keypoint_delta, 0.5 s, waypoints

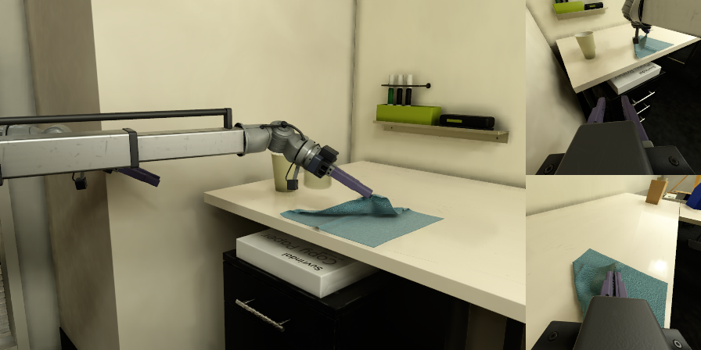R 230 257 975, 81 48 -34, -38 0 -92, 2. L -269 252 1078, 87 46 19, 21 0 -98, 30. Camera 1068, 0 22 98, 100 0 0

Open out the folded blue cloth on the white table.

R475478522525457600546457587 L500500500
